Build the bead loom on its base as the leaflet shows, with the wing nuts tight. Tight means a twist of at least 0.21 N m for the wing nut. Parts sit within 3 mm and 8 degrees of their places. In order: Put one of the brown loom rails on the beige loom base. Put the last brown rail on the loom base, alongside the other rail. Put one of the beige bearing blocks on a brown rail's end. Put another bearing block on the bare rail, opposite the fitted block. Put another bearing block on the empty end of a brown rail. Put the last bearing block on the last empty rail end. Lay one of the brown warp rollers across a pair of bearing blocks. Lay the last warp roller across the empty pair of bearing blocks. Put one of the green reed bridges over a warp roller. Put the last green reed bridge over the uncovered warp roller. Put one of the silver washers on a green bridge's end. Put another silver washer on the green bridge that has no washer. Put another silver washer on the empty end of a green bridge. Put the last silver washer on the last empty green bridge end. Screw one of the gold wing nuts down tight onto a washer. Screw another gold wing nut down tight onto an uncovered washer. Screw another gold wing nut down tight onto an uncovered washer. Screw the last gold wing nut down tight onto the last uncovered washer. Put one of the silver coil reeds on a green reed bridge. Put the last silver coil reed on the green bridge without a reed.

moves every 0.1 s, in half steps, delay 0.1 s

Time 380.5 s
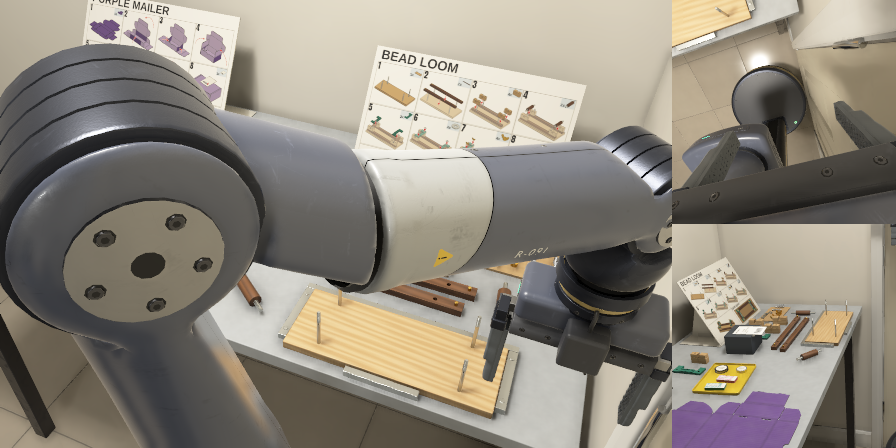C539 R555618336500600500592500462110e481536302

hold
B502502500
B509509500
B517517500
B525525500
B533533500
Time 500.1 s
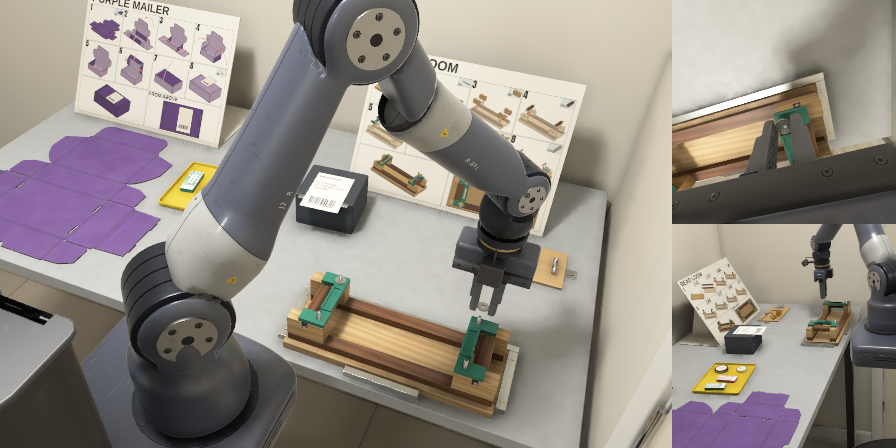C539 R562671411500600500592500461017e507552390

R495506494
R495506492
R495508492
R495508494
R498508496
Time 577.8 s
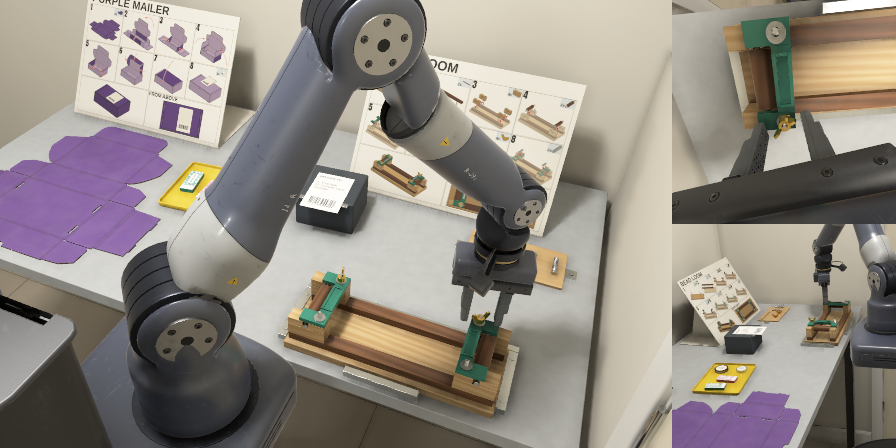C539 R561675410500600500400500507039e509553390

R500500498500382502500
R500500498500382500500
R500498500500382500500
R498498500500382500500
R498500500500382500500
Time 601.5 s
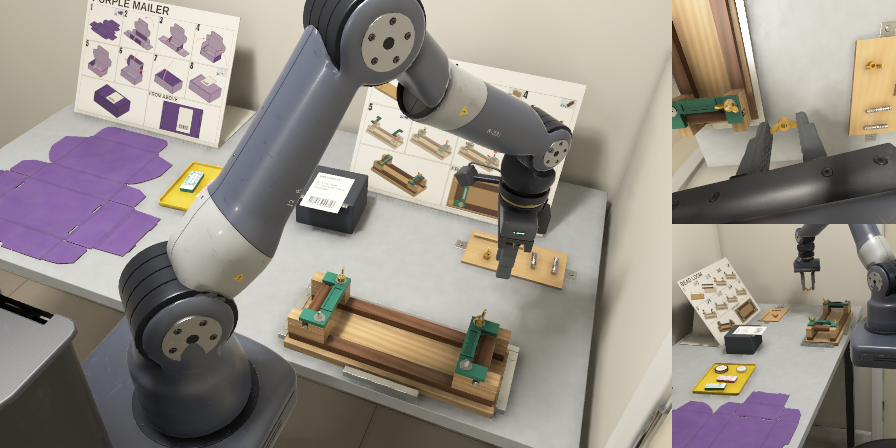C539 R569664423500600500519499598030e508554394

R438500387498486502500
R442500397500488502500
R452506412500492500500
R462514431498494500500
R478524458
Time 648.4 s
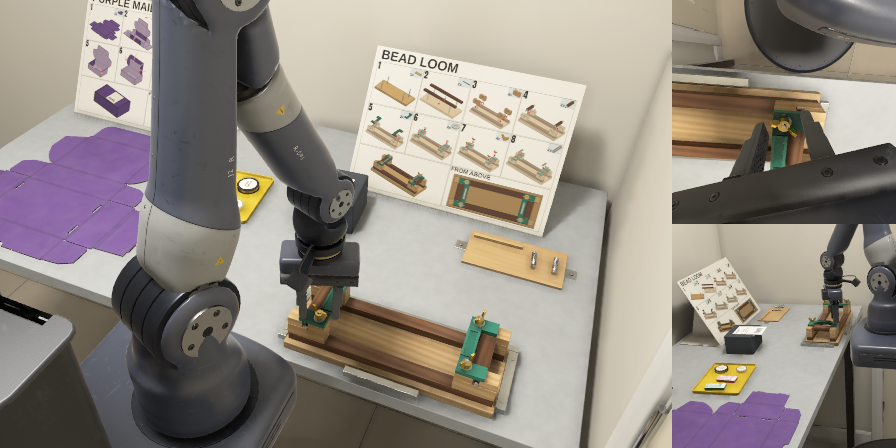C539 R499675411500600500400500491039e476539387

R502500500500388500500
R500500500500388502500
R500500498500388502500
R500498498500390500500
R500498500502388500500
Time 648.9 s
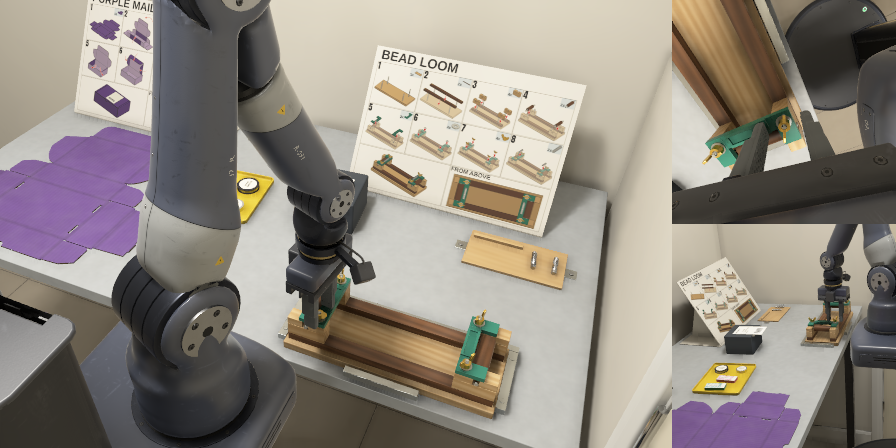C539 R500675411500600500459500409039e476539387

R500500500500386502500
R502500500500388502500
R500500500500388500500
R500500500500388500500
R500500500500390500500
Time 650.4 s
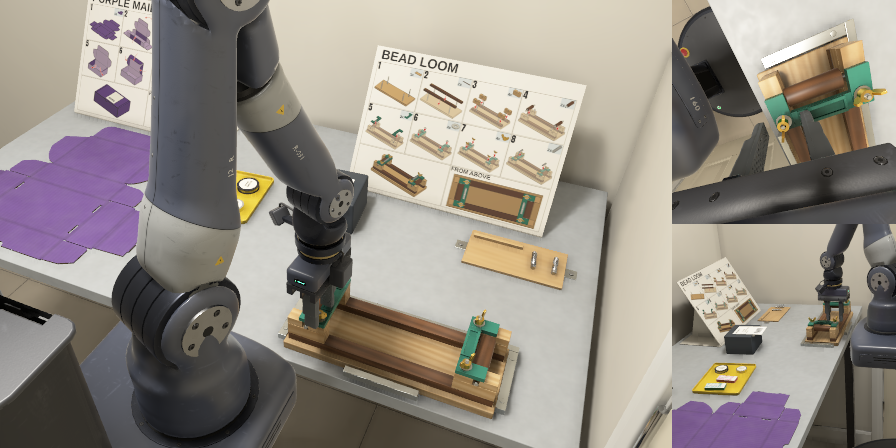C539 R499675411500600500537500593037e476539387

R500500498500476500500
hold
hold
hold
R500500500500510500500
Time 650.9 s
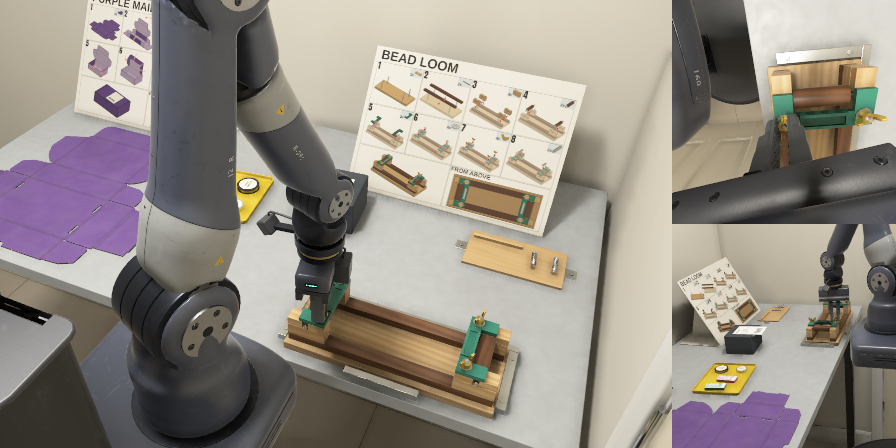C539 R500675411500600500519500598011e476539387

R500500500500548500500
R500500500500590500500
R500500500500608500500
R500500500500612500500
R500500500500612500500
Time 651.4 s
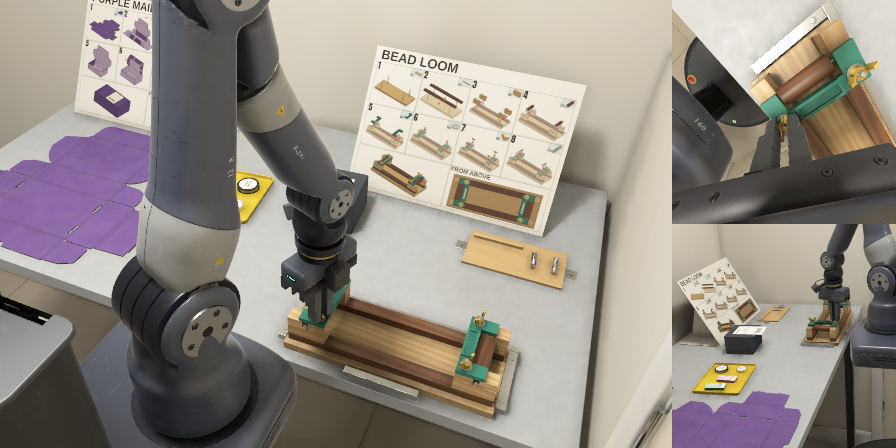C539 R499675411500600500576500565011e476539387

R500500500500612500500
R502500500500612500500
R502500500500612500500
R502500500500612498500
R502500500498612498500
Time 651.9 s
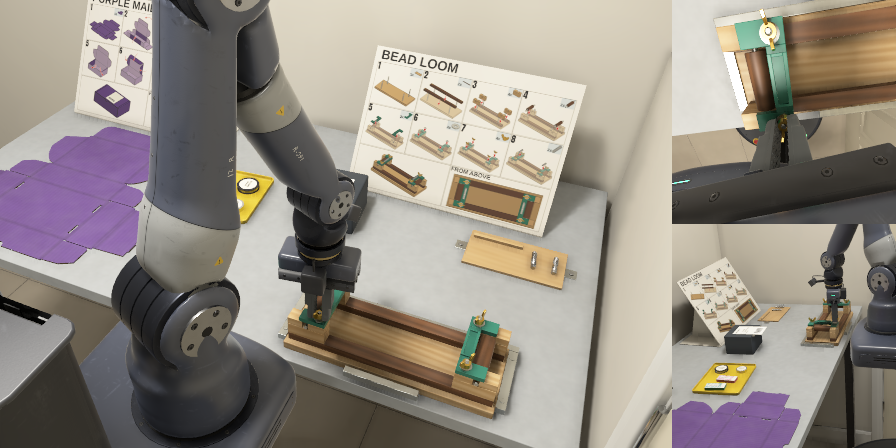C539 R499675411500600500594500465011e476539387

R502500500498612500500
R502500500500612500500
R502500500500612498500
R502500500500612498500
R502500500500612498500
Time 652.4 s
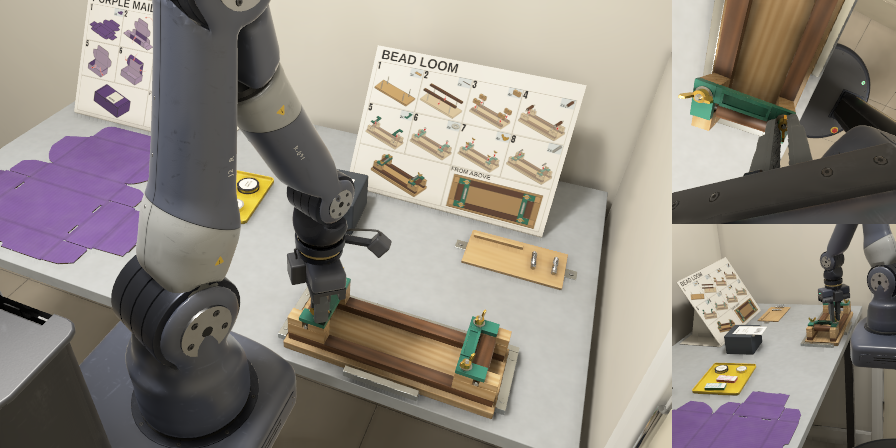C539 R499675411500600500516500401011e476539387

R502500500500614498500
R502500500500612498500
R502500500500612498500
R502500500500612498500
R502500500500612500500
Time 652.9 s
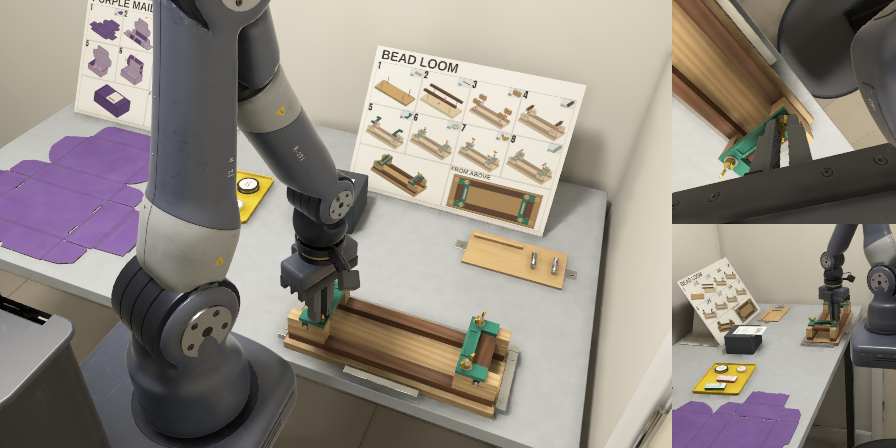C539 R499675411500600500421500438011e476539387

R502500500500612500500
R502500500498612498500
R502500500498612498500
R500500500500604500500
R500500500500566500500
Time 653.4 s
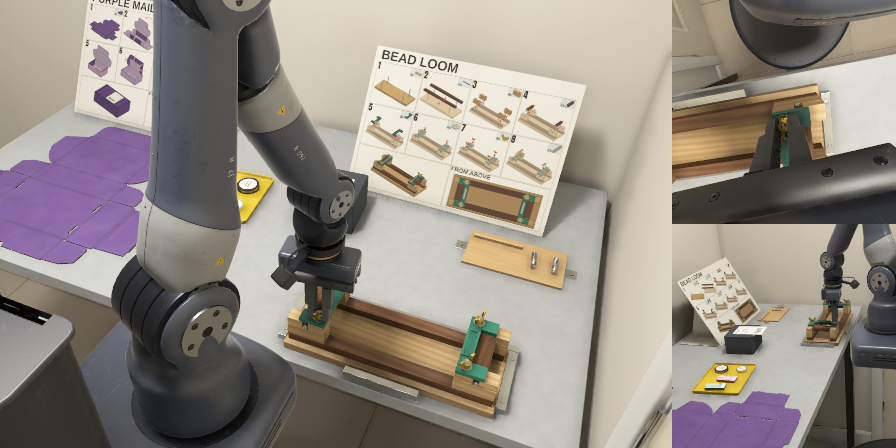C539 R499675411500600500407500538011e476539388

hold
hold
R500500500500500500500
R500500500500492500528
R500500500500450500500
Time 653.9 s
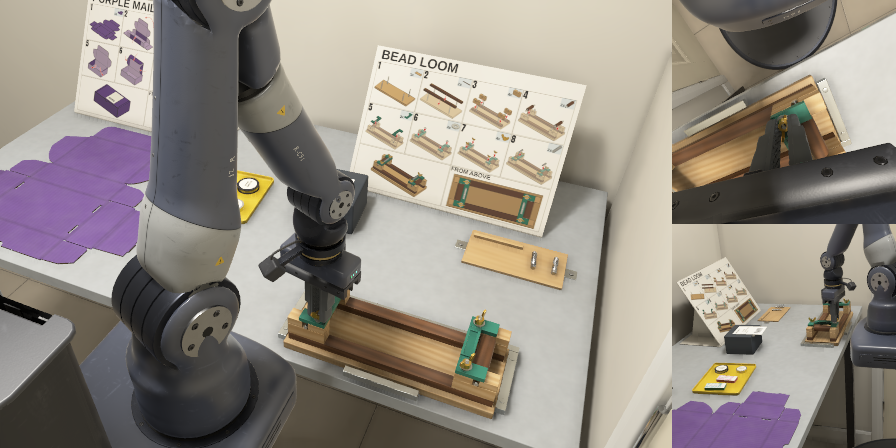C539 R499675411500600500416500554012e476539387

R500500500500406500500
R502498500500386500500
R502498498500382500500
R500500498500380502500
R500500500500380502500
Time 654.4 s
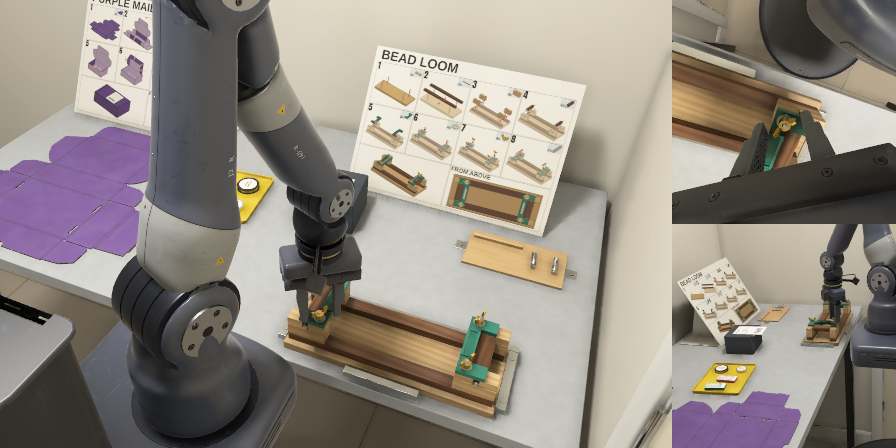C539 R500675411500600500406500466039e476539387

R500500500500382500500
R500500500502382500500
R500500498500384502500
R500500498500382502500
R500500500500382500500
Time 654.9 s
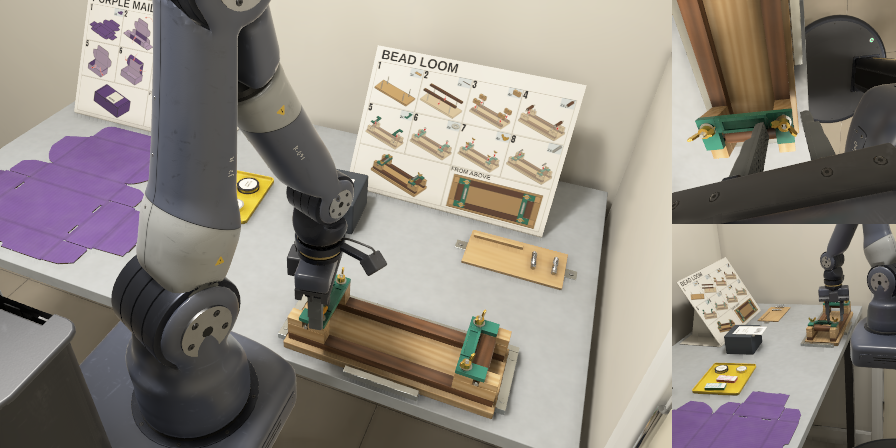C539 R500675411500600500490500401039e476539387

R500500500500382500500
R500500500500382502500
R502500500500380502500
R502498500500382500500
R500498500500382500500
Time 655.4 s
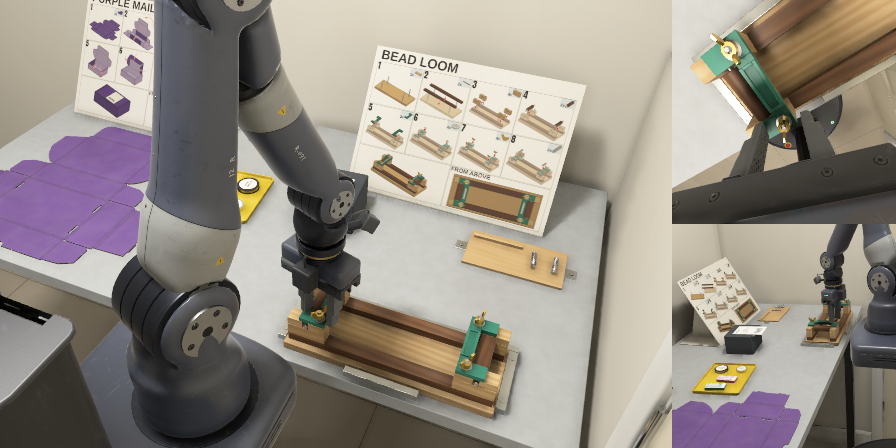C539 R500675411500600500585500448039e476539388

R500500498500384500500
R500500498500382500500
R500500500500380502500
R500500500500380502500
R500500500500382500500
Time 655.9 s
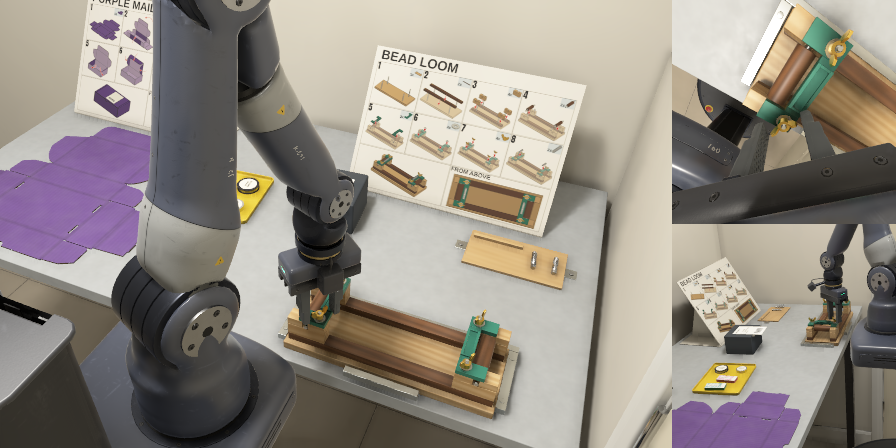C539 R500675411500600500584500554039e476539388

R500500500502382500500
R500500500500382500500
R500500498500382500500
R500498500500382502500
R502498500500390502461
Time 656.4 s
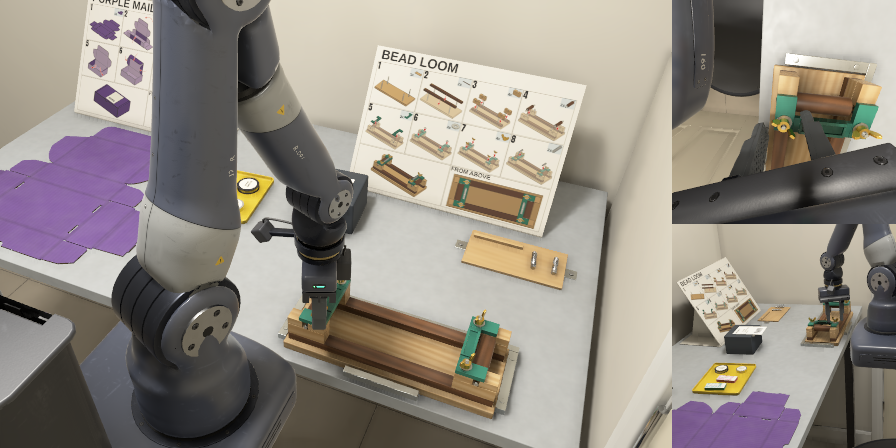C539 R499675411500600500488500599039e476539388

R502500500500432500500
hold
hold
R500500498500500500500
hold
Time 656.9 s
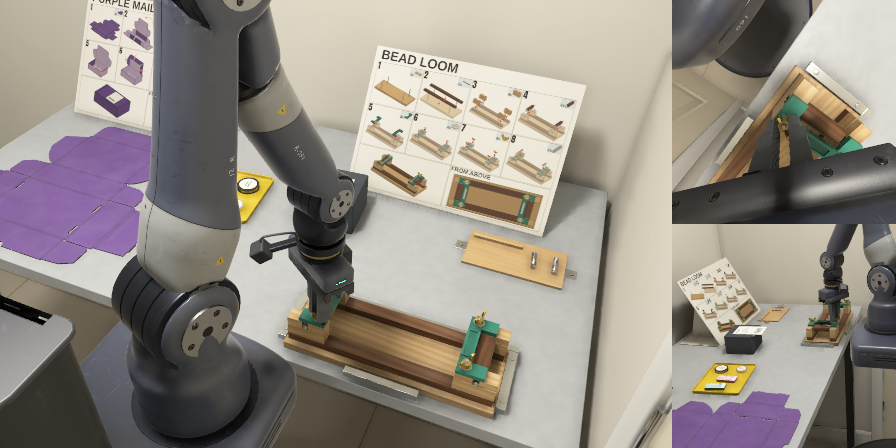C539 R500675411500600500449500586013e476539388

R500500498500508500500
R500500500500550500500
R500500500500594500500
R500500500500616500500
R500500500500618500500
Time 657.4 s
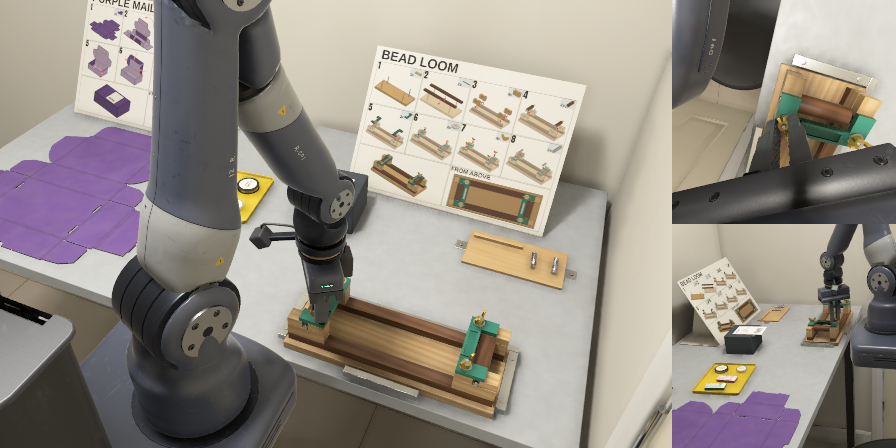C539 R500675411500600500494500600012e476539388

R500500500500618498500
R500500500500618498500
R500500500500618500500
R500500500500618500500
R500500502500618500500
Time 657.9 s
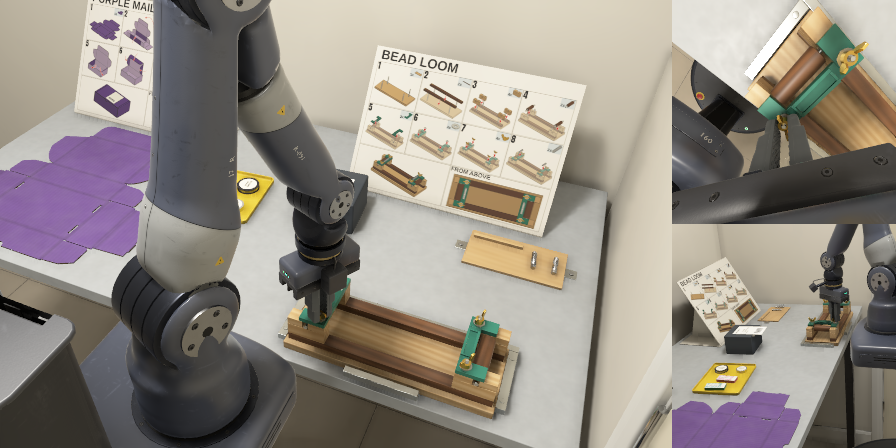C539 R500675411500600500587500549012e476539388

R500500502500618500500
R500500502500620498500
R502500502500618498500
R502500502500618500500
R502500502500618500500
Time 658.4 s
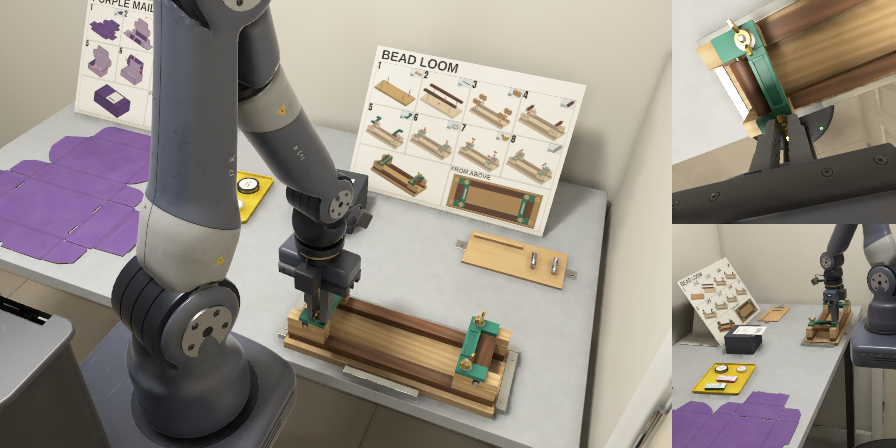C539 R499676411500600499582500443012e476539388

R502500500500620498500
R502500500500618498500
R502500500500618498500
R502500500500620498500
R502500500500618498500
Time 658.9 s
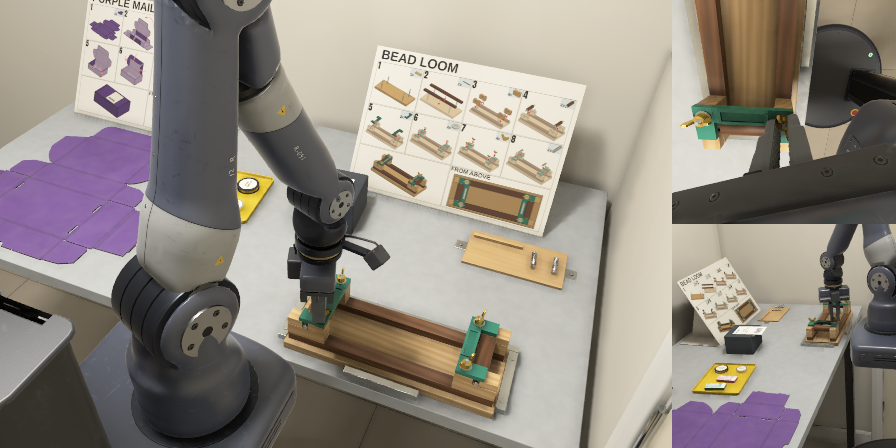C539 R499676411499600500484500401012e476539388

R502500500500618498500
R502500500500618498500
R502500498500618498500
R502500498500620500500
R502500498500620500500
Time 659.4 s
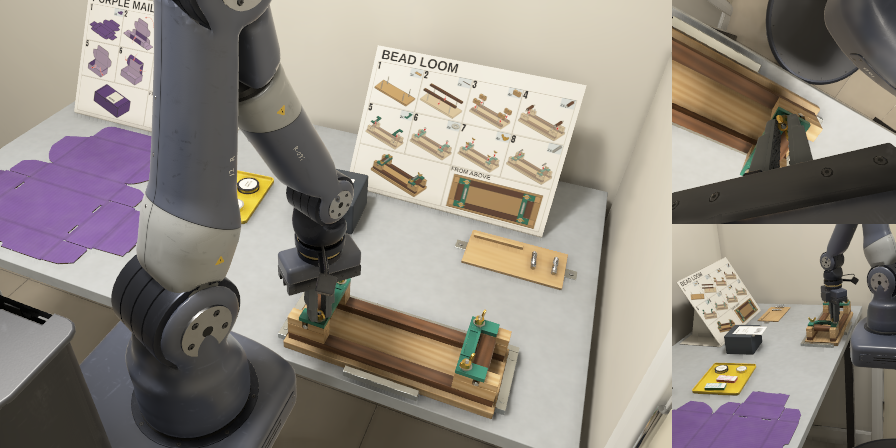C539 R499676411500600500404500471012e476539388

R502500498498618500500
R502500498498608498500
R500500498498568498500
R500500498500526500500
hold
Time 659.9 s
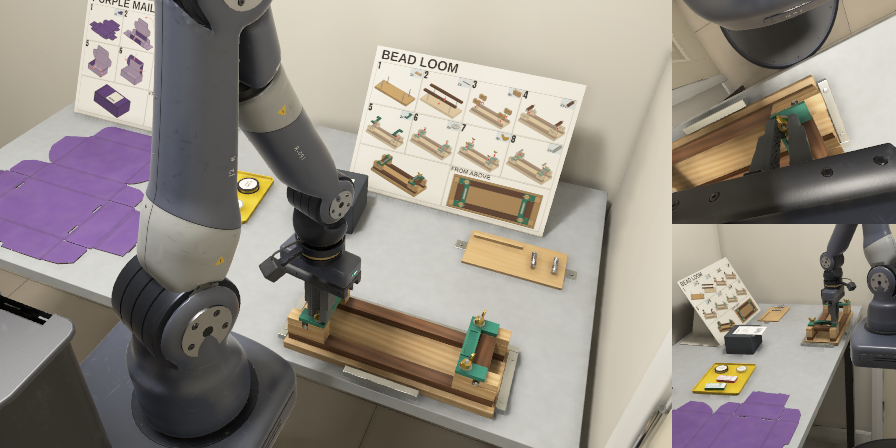C539 R500676411500600500416500554012e476539388

hold
R500500498500450500527
R500500498500400500500
R500500498500382500500
R500498500500380500500
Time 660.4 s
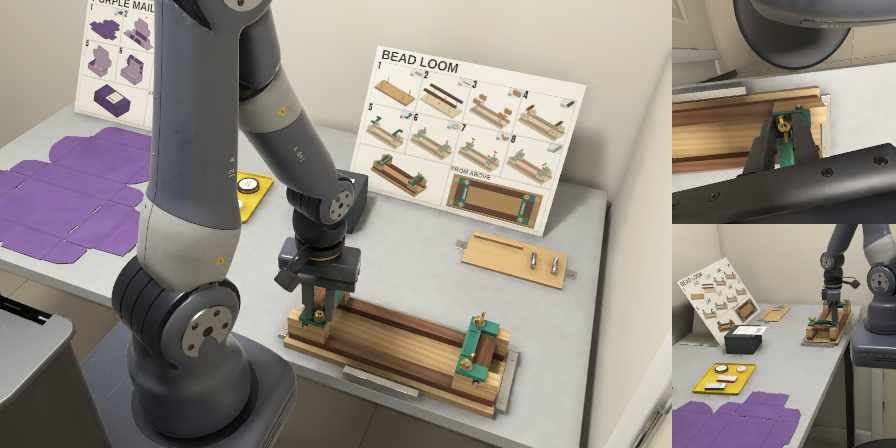C539 R499676411500600500401500511025e476539388

R502498500500380502500
R502500500500382502500
R500500500500382500500
R500500500500382500500
R500500500500382502500
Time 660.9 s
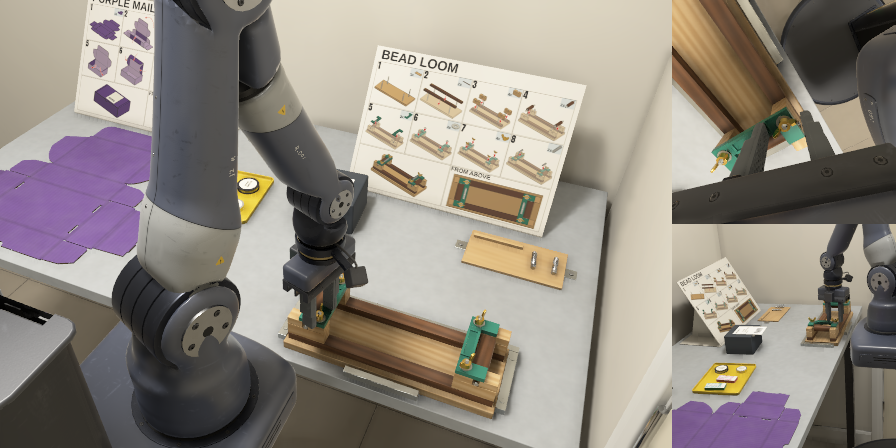C539 R500676411500600500448500415039e476539388

R500500498500382502500
R500500498500382500500
R500500500502382500500
R500500500500380502500
R502498500500382500500
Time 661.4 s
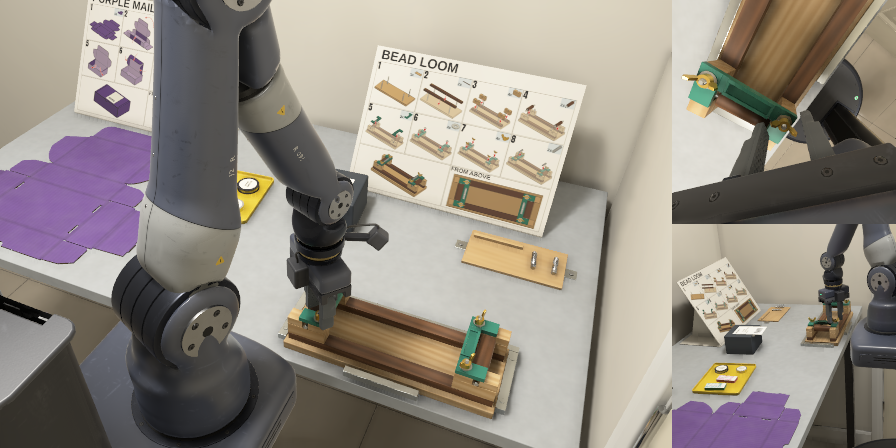C539 R499676411500600500554500416039e476539388

R502498500500382500500
R500500498500382500500
R500500500500382502500
R500500500500382502500
R500500500500382500500
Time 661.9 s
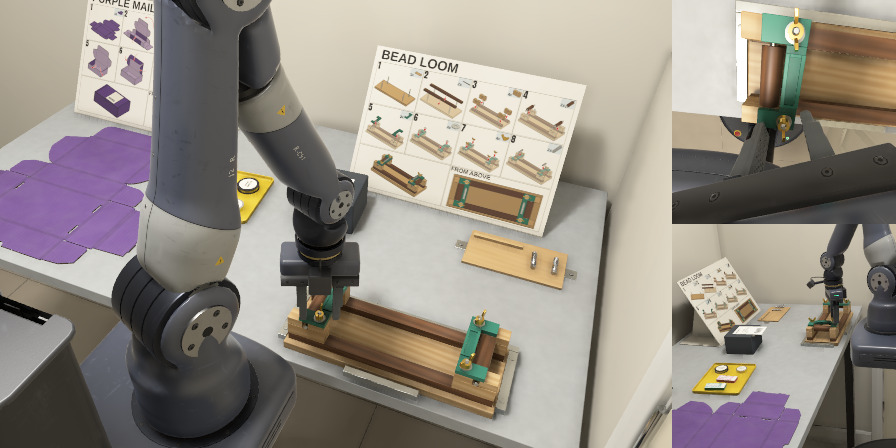C539 R500676411500600500599500513039e476539388

R500500498500382500500
R500500500500382500500
R500500500500382500500
R500500500500382500500
R500500500500382502500
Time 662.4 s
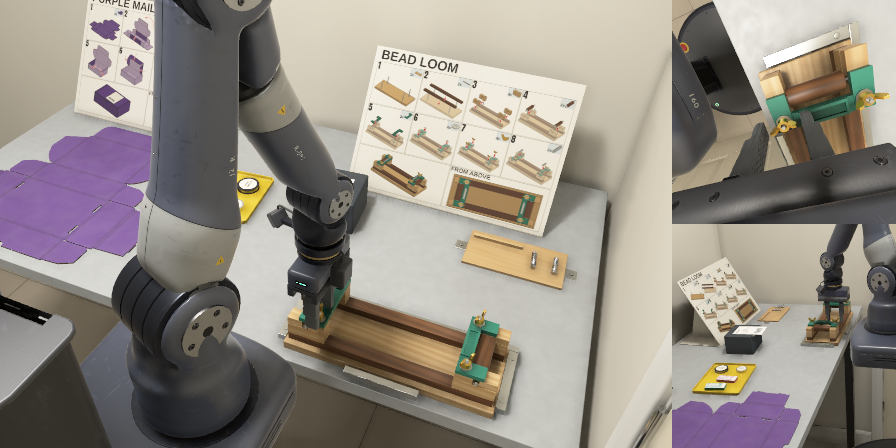C539 R499676411500600500532500595039e476539388

R502498500500384502500
R502498498502388500461
R500500498502430500500
R500500500500476500500
hold
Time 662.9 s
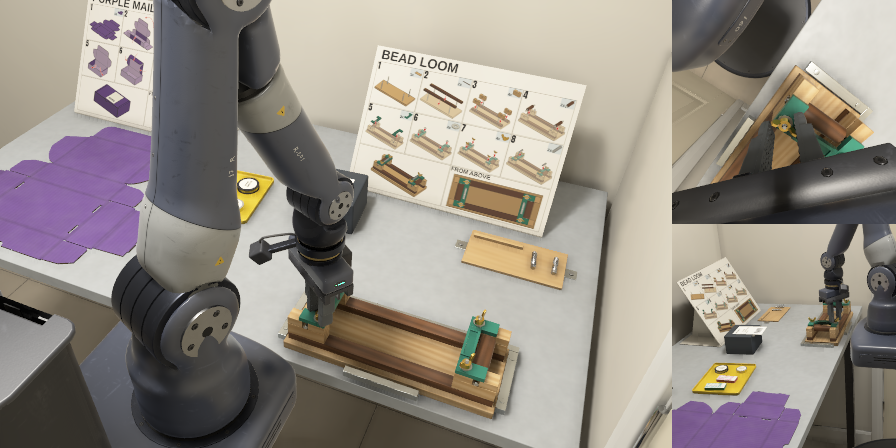C539 R500676411500600500449500586021e476539388

hold
R500500498
R500500498500508500500
R500500498500550500500
R500500498500594500500
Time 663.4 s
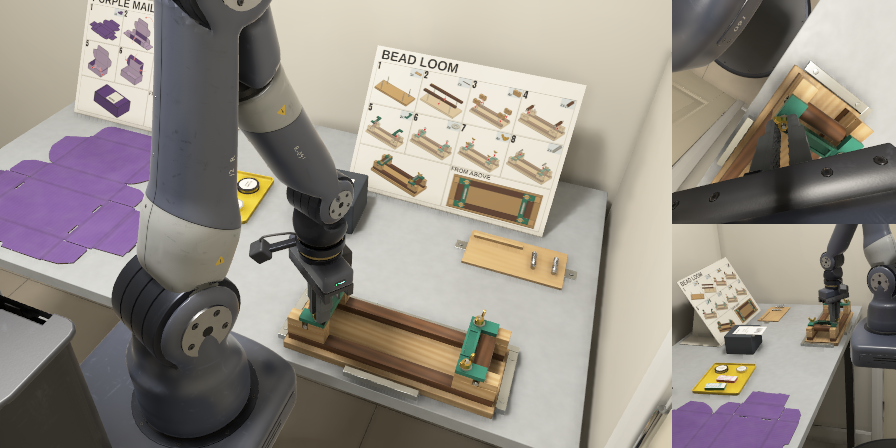C539 R500676411500600500455500589011e476539388

R500500498500614500500
R500500500500618500500
R500500500500620500500
R500500500500618500500
R500500500498618500500
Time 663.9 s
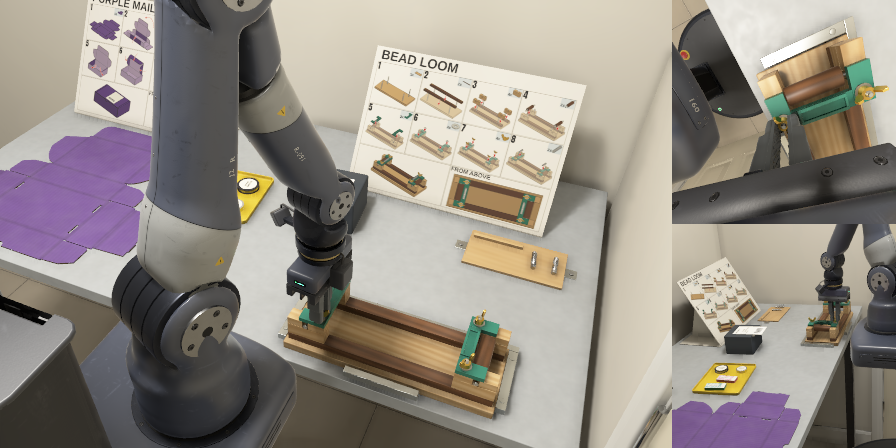C539 R500676411500600500557500582011e476539388

R500500500498620500500
R500500500500618498500
R500500502500618498500
R502500502500618500500
R502500502500620500500
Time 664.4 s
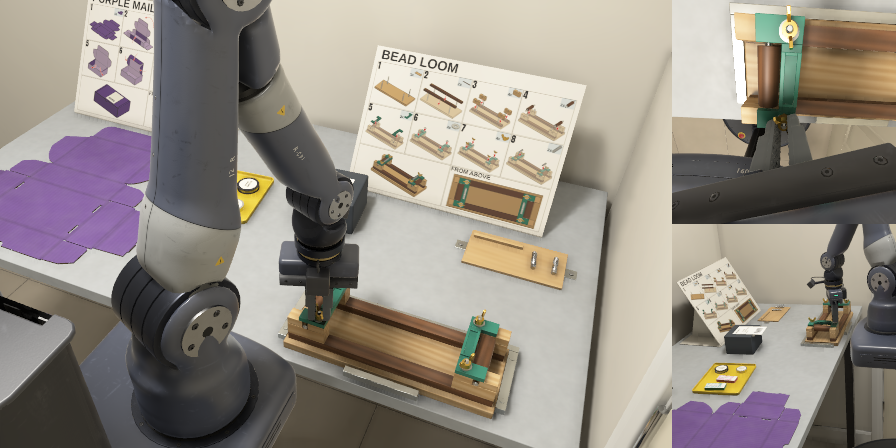C539 R499676411500600500596500473011e476539388

R502500502500620498500
R502500500500618498500
R502500500500616498500
R502500500500618498500
R502500500500620498500
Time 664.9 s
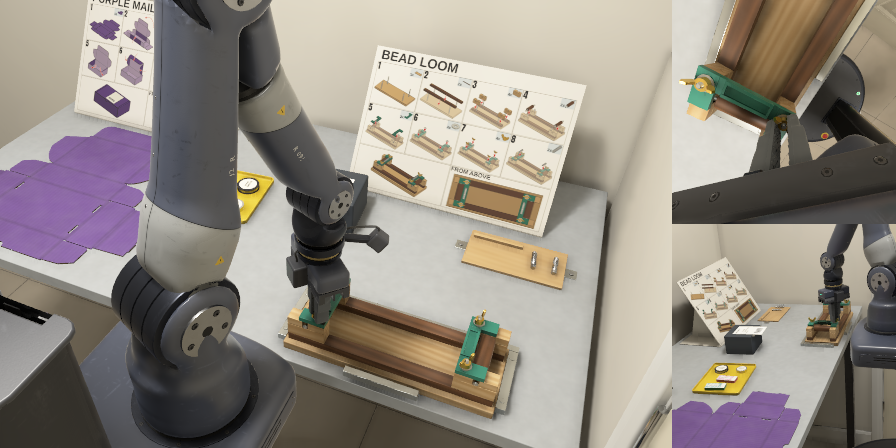C539 R499676411500600500529500404011e476539388

R504500500500618498500
R504500500500618498500
R502500500500618498500
R502500498500618498500
R502500498500618500500
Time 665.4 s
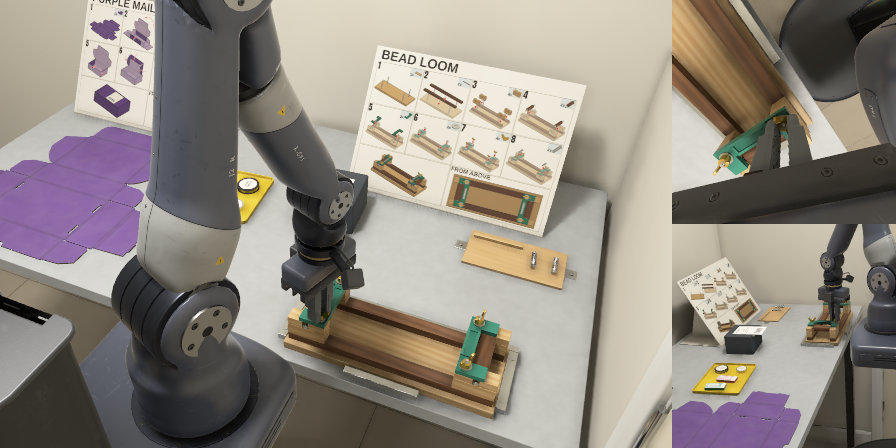C539 R499676411500600500426500433011e476539388

R502500498498618500500
R502500498498618500500
R502500498498620498500
R502500498498612498500
R500500498500570500500
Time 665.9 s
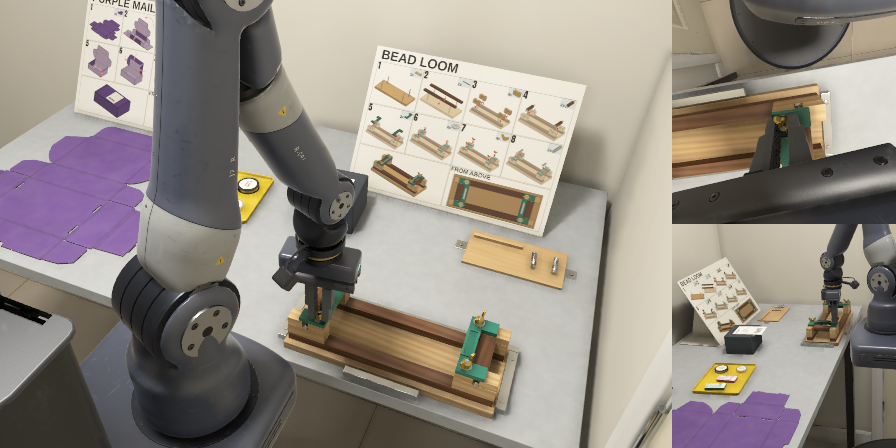C539 R500676411500600500407500536011e476539388

hold
hold
hold
R500500498500450500528
R500500498500400500500
